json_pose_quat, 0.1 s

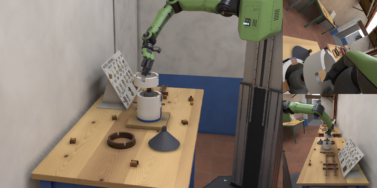R 451 -433 1067, 49 -5 -87, 49 84 22, 10, tips 15 34 124, 24 58 126, 6 59 126, -10 43 56. Base. Camera 1884 894 1643, -69 -65 -34, -68 73 0
{"arm": {"position": [0.451, -0.433, 1.067], "rotation": [0.248, 0.279, 0.926, 0.046], "gripper": 0.010, "thumb": [0.015, 0.034, 0.124], "index": [0.024, 0.058, 0.126], "middle": [0.006, 0.059, 0.126], "ring": [-0.010, 0.043, 0.056]}, "base": [0.000, 0.000, 0.000]}

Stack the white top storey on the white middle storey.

{"arm": {"position": [0.441, -0.431, 1.064], "rotation": [0.248, 0.248, 0.934, 0.063], "gripper": 0.000, "thumb": [0.017, 0.052, 0.118], "index": [0.021, 0.048, 0.122], "middle": [0.006, 0.048, 0.121]}}
